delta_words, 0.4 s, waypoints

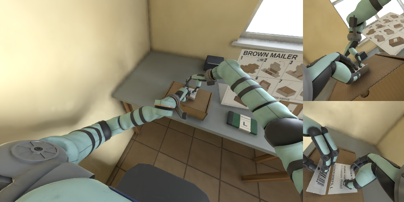R 201 457 440, -24 96 -12, -55 -4 83, 37, tips 13 14 104, 18 64 105, 3 64 105. L 167 446 371, 50 80 34, -40 56 -73, 6, tips 15 -32 102, 18 -51 105, 4 -51 103. Base. Head 21 44. Camera 548, -4 79 62, 100 5 0

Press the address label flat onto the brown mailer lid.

R right 1 down 7 tipnear 1 open 2t500501500i500500500m499505502 L right 1 down 7 away 6 tipnear 11 ccw 5 tipleft 19 open 27t495520503i500493500m499493502 B500500500 E501500
